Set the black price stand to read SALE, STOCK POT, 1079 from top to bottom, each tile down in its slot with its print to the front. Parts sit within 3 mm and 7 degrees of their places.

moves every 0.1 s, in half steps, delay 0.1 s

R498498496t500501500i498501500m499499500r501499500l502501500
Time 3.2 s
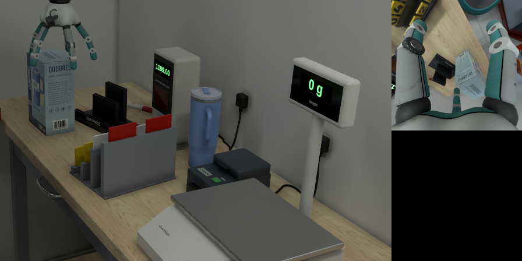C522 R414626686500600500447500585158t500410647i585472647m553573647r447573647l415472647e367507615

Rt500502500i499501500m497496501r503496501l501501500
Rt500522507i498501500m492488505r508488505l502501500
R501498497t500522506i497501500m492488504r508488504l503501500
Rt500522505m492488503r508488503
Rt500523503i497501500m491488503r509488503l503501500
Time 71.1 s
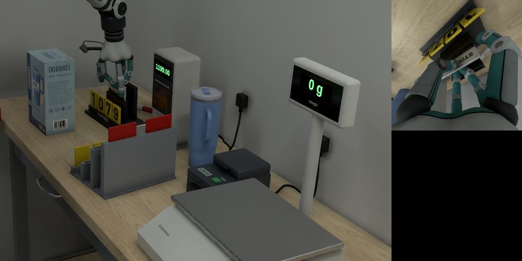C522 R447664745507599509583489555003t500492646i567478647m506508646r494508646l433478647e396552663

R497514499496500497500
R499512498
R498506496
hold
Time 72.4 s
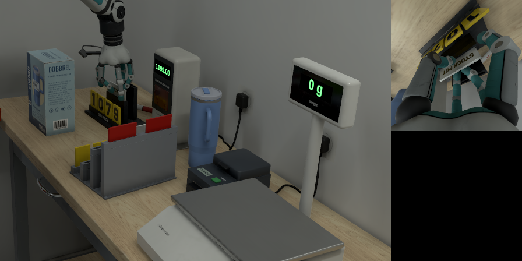C522 R447668746508599507583489555019t500482646i567478647m510514646r490514646l433478647e395555664

hold
Rt500501500
hold
hold
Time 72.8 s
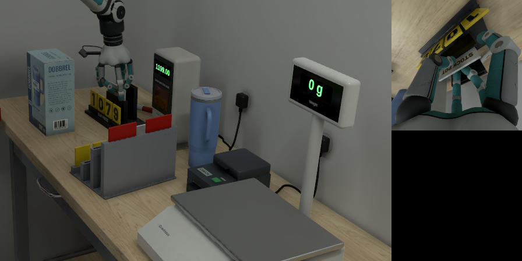C522 R447668746508599507583489555017t500484646i567478647m510514647r490513646l433478647e396555665

R498482496
R498468496
R496460491
R493462481500502500500
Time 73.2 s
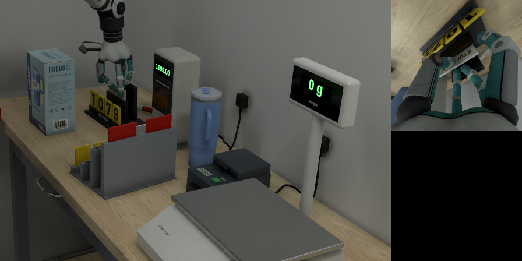C522 R447664746509599507583489555017t500484646i567478647m510514647r490513646l433478647e395553664

R493464457500508500500
R497464433500514500500
R506464411499524498500
R514464398499532498500
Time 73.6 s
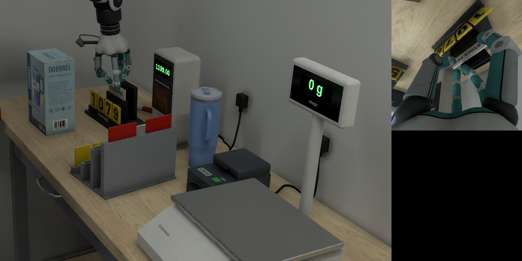C522 R447655733510599507588488546017t500484646i567478647m510514647r490513646l433478647e393540655

R521466395500540500500
R527468394499544498500
R531470392499548498500
R532470394499550498500
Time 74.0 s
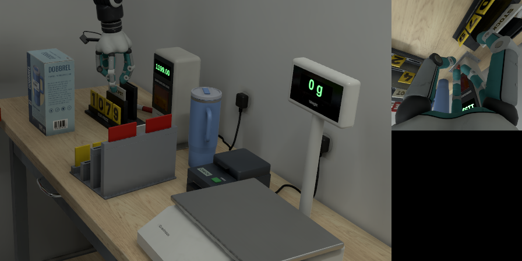C522 R451650713513599504597487521017t500484646i567478647m510514647r490513646l433478647e392530646

R535472395499552498500
R538474398497554499500
R540474397496554497500
R542476396496554497500
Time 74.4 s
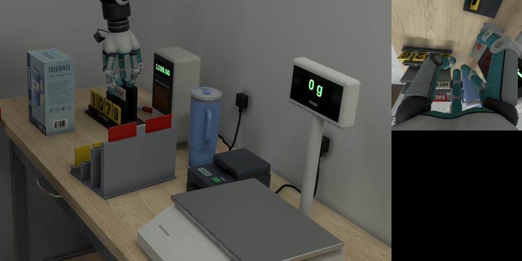C522 R461644689514599497596486478017t500484646i567478647m510514647r490513646l433478647e392522633

R543478398498552496500
R545480399497550499500
R547480398497548499500
R549484397497544499500
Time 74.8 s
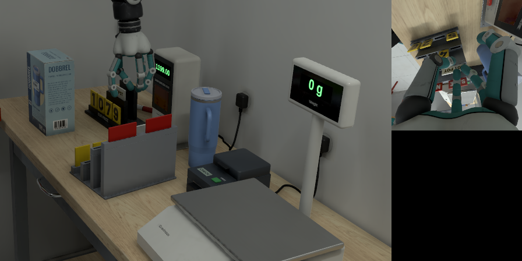C522 R469640670513599492584484448017t500484646i567478647m510514647r490513646l433478647e393519626

R548488400497540499500
R550492404497534499500
R544498415497524499500
R536504432499516498500
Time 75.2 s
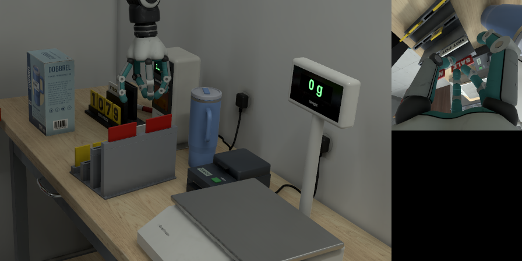C522 R480638649511599487566483427017t500484646i567478647m510514647r490513646l433478647e397519619

R526510452499508498500
R518516467
R509510482
hold
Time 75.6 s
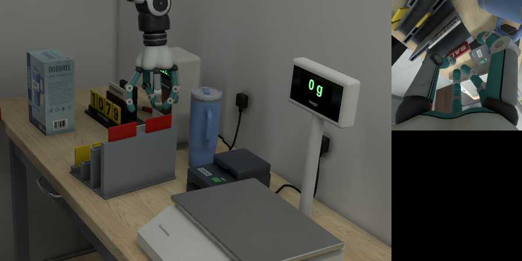C522 R485641640510598486562483423017t500484646i567478647m510514647r490513646l433478647e402521616

hold
hold
hold
R499500498
R498500501
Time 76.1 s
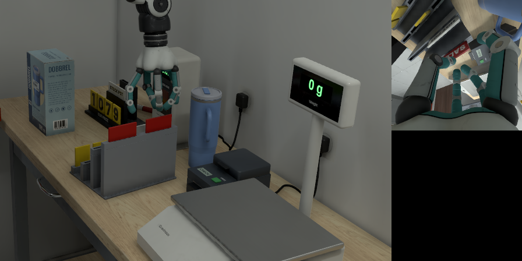C522 R485641640511598486562482424017t500484646i567478647m510514647r490513646l433478647e401520616

hold
hold
hold
R498512496
